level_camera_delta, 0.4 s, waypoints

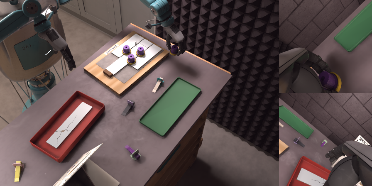R -332 881 871, 0 100 0, 69 0 -72, 96, tips 15 -12 123, 21 106 124, 4 106 125. L 136 1054 1082, 1 100 0, -79 1 61, 40, tips 15 -16 124, 24 -71 125, 7 -71 125. Base. Camera 1130, -3 79 62, 100 3 0

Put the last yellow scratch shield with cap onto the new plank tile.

R500500500 L449487524500431499485t501486498i499507499m500507498 B500500500
